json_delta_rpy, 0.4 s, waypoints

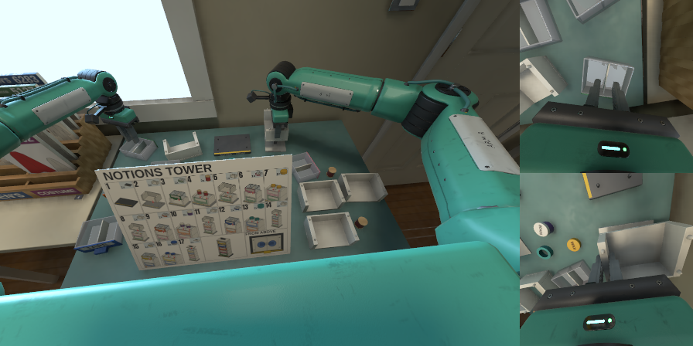R 657 -128 93, 0 -1 -100, 100 -5 0, 12. L 703 418 75, -9 3 -100, 37 93 -1, 23. Base. Head -6 54. Camera 129 -7 587, 58 -6 -81, -11 -99 0

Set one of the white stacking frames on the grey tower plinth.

{"right": {"position": {"x": 28.4, "y": 70.6, "z": 1.0}, "rotation": {"roll": -0.4, "pitch": -0.4, "yaw": 44.0}, "grip": 0.06}, "left": {"position": {"x": -0.1, "y": 0.3, "z": -0.2}}, "head": {"pan": 0.1, "tilt": 0.0}}
